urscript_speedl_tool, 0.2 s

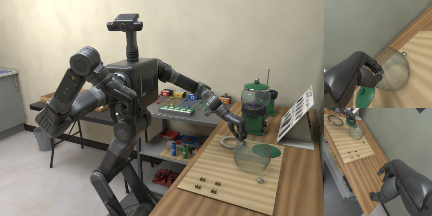R -123 315 786, 0 100 0, 100 0 7, 36, tips 15 12 125, 15 81 126, 6 44 74, -10 41 66, -21 39 60. L 375 584 1169, 26 93 -24, -69 35 63, 0, tips 14 -41 123, 24 -52 125, 6 -54 125, -10 -40 60, -21 -39 54. Base. Camera 718, -1 33 94, 100 2 0

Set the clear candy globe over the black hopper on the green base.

speedl(in_tool([0.000, 0.000, 0.000, 0.00, 0.00, 0.00]), a=5) # right
rq_move(160) # right
set_thumb([0.000, 0.000, 0.000]) # right
set_index([0.000, 0.000, 0.000]) # right
set_middle([0.000, 0.000, 0.000]) # right
set_ring([0.000, 0.000, 0.000]) # right
set_little([0.000, 0.000, 0.000]) # right
speedl(in_tool([0.001, -0.006, -0.014, 0.00, 0.00, 0.00]), a=5) # left
rq_move(255) # left
set_thumb([0.006, -0.002, 0.002]) # left
set_index([0.000, 0.000, 0.000]) # left
set_middle([0.003, 0.008, -0.002]) # left
set_ring([0.001, -0.004, -0.007]) # left
set_little([-0.002, -0.005, -0.006]) # left
set_base([0.000, 0.000, 0.00])
